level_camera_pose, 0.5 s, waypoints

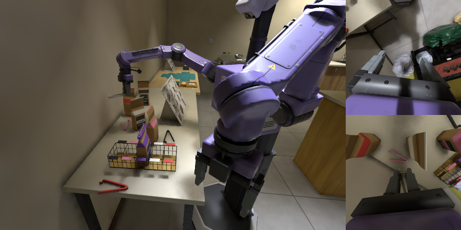R -287 363 975, -4 100 -4, 66 0 -75, 21. L 108 303 225, 0 100 0, 74 0 -67, 94. Base. Camera 1440, 1 47 88, 100 -2 0
R428591494496600496566500425021 L527576306500600500574500433094 B500500500

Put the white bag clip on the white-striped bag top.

R439593499495600495566500425011
